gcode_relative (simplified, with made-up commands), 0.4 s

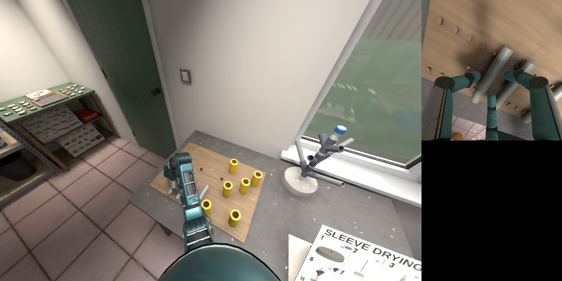R 487 249 41, 0 0 -100, -36 -93 -1, 53, tips 0 -33 153, 31 18 152, -30 18 152. Base. Head 8 43. Camera 112 12 731, 72 10 -68, 14 -99 0

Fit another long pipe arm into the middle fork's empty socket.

G91 G1 X0.1 Y0.1 Z-10.9 A0.0 B0.0 C0.0 S52.5
